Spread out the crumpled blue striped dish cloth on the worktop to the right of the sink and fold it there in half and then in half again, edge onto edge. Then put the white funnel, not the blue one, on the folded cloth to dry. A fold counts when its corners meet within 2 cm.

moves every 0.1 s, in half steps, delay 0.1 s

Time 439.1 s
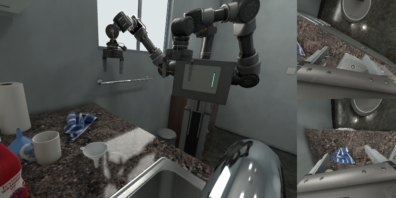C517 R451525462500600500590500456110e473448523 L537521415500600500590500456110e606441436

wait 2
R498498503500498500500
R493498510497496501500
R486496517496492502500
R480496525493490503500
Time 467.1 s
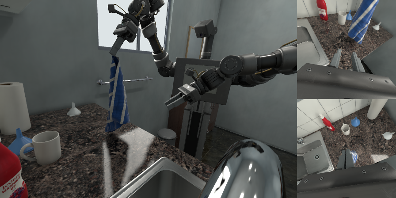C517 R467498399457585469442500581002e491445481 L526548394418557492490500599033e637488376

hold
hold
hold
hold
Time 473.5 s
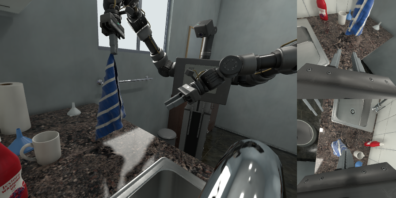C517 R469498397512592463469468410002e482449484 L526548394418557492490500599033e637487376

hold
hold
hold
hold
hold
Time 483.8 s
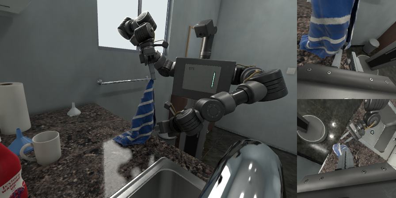C517 R511524415527592471505469405002e467459495 L521581407459554573587500549027e612516379

L486518527500500500497
L486518524
L487516523500500500486
L489512519
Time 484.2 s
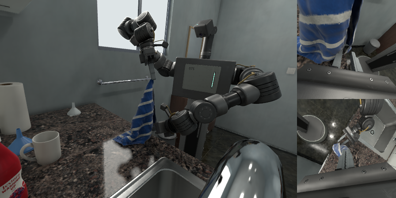C517 R511524415527592471505469405002e467459495 L517585413459554573587500549013e608519381

L493510514
hold
hold
hold
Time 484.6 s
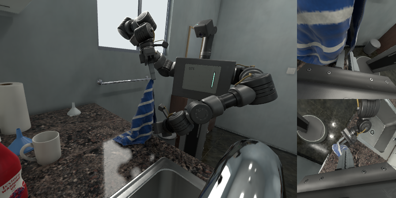C517 R511524415527592471505469405002e467459495 L516587415459555573587500549013e607520382

L500500500500500500494
hold
hold
hold
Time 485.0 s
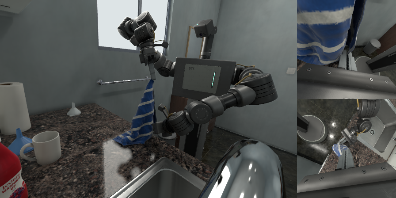C517 R511524415527592471505469405002e467459495 L516587415459555573587500549004e607520382

hold
hold
hold
hold
hold
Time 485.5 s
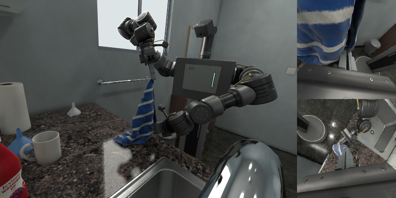C517 R511524415527592471505469405002e467459495 L516587415459555573587500549004e607520382

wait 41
L502500501500500500495
L501500503
hold
hold
L500500500
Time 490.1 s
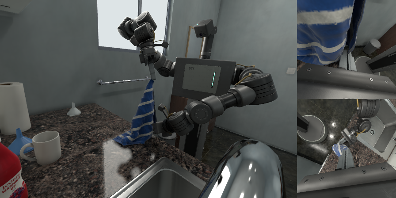C517 R511524415527592471505469405002e467459495 L516587415459555573587500549002e607520382

hold
hold
L500498500
hold
L500496500
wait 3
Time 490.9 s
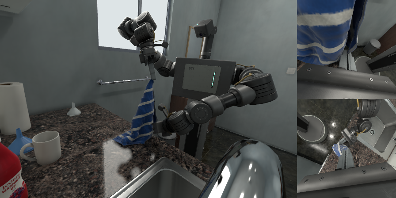C517 R511524415527592471505469405002e467459495 L516586415459555573587500549002e607520382

R497498493500506500500 L503494499500494500500
R493498483499514497500 L505486496498488499500
R487496466497524493500 L508474491499480497500
R480494452495534489500 L512464489498474496500
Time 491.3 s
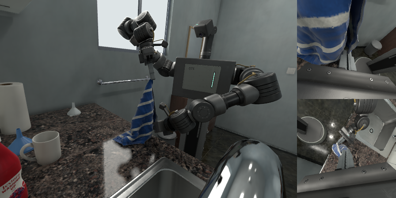C517 R510523412526591468496468405002e467460493 L517584414454555569583499556002e611518379

R472492439495546487500 L516454484499466494500
R467492431494554484500 L517448483499462494500
R464490429493556485500 L518444481499460494500e562456480
R462490428493556485500 L520444482499458494500e559450485
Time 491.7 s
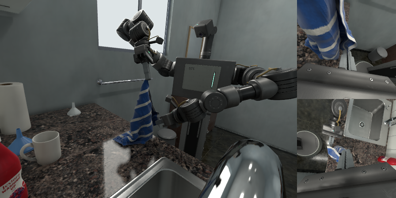C517 R504522400523588458464467412002e466462490 L520575411441558557568497573002e621513375

R464490429493556485500 L521444480497458493500e550452491
R464490429494556484500 L521444480497460493500e545454495
R467490428493556485500 L518442478499460494500e536448501
R470492428493556485500 L516440477499460494500e528444505
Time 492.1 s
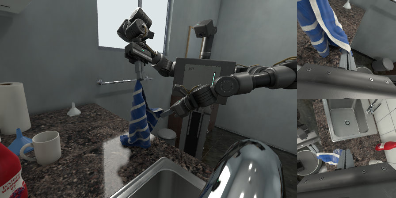C517 R496520385514584447430471435002e468464483 L524563407430561537544496590002e632503373

R474492429491556484500 L511434474497458493500
R478492426491556484500 L506430467497458493500
R484494425493556485500 L502424462497458493500
R486496425494556484500 L500422461497460493500
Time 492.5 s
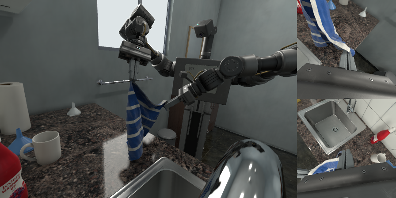C517 R491519370500580440407478470002e474466473 L526550401425565514515496599002e637491375

R489494424494556484500 L498420460497458493500
R488496426493556485500 L501422460497458493500
R488494426493556485500 L500420461497458493500e484418547
R488496429495554487500 L502420462499458494500e481420552
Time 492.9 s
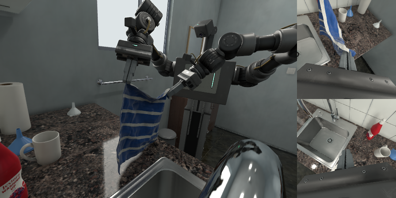C517 R488518354485579440401489509002e486468458 L526533393427568491485497599002e635475381

R490496437496550488500 L502430465499462494500
R492498445495544489500 L502440470498468496500
R493502461496532492500e603542440 L502456477498476496500
R497498473498520496500e583538458 L500472486498486496500
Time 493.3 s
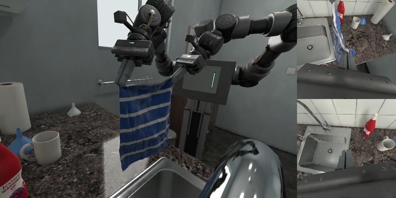C517 R486518341473579445410499544002e513477439 L526518385435570472460499591002e631460392

R499494487498510499500e549522478 L501486496498492499500
Re520510492
R500498500
hold
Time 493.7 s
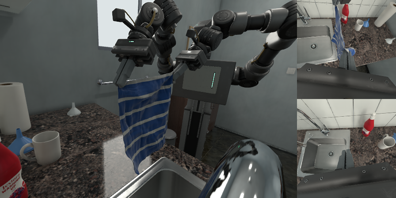C517 R486517340471579446412500548002e519480436 L526517385436571469456500590002e630458394

L498500499
hold
hold
hold
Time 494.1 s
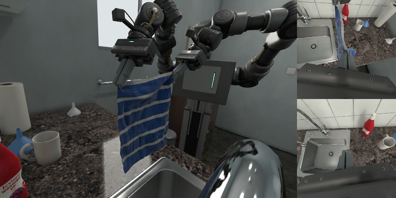C517 R486517339471579446412500547002e520480436 L526517384436571469456500590002e630458394

hold
hold
hold
hold
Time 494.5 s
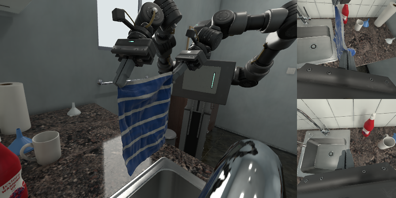C517 R486517340471579446412500547002e520480436 L526517384436571469456500590002e630458394

hold
hold
hold
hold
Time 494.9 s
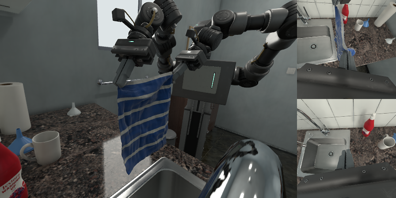C517 R486517340471579446412500547002e520480436 L526517384436571469456500590002e630458394

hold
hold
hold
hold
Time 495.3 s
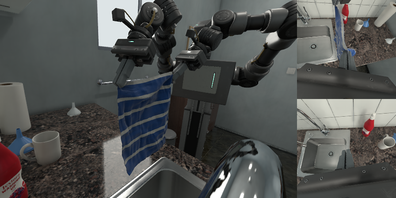C517 R486517339471579446412500547002e520480436 L526517384436571469456500590002e630458394

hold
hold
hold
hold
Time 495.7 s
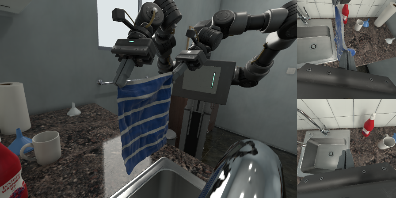C517 R486517339471579446412500547002e520480436 L526517384436571469456500590002e630458394

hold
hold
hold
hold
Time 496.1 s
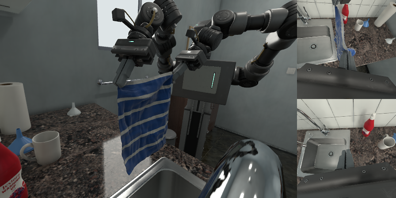C517 R486517340471579446412500547002e520480436 L526517384436571469456500590002e630458394

L502500501502498497500
R502500501 L502502501506498492500
R502502501 L503504502509496487500
R502502501 L506504502511492481500
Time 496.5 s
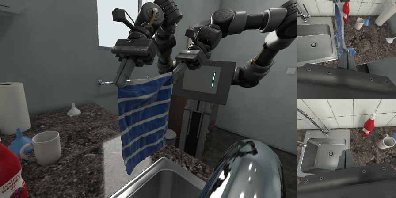C517 R486517340471579446412500547002e519480436 L527517385439574470456499590002e629458395

R503504502 L507504500514490476500
R503504502 L509506501517488473500
R503504502 L510506502518488471500
R504504501 L509506504516488470500
